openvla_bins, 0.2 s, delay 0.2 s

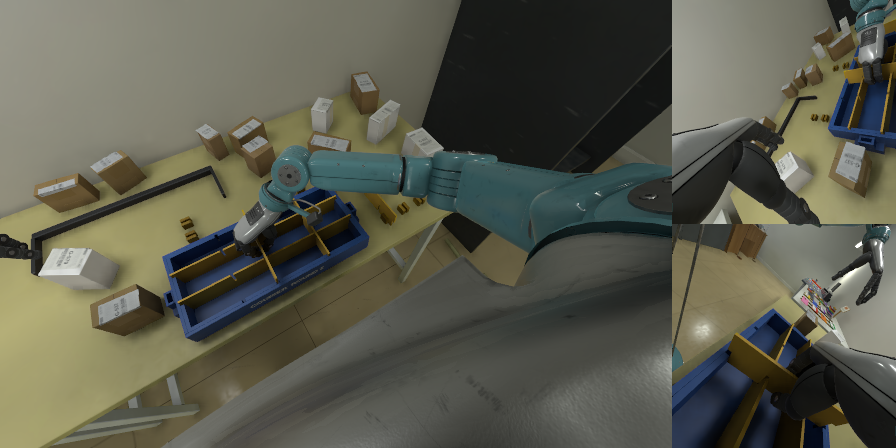R -167 57 615, -3 55 84, -89 36 -27, 3, tips 16 40 123, 21 57 124, 4 59 125. L -482 96 397, 0 53 85, 2 85 -53, 96, tips 15 12 123, 21 -106 124, 4 -106 125. Base. Head -31 58. Camera 604, 0 -53 -85

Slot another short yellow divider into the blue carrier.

128 128 128 126 133 125 0 128 128 128 128 128 128 128 128 128 128 128 128 128 128 128 255 128 128 128 128 128 128 128 128 128 128 128 128 128 128
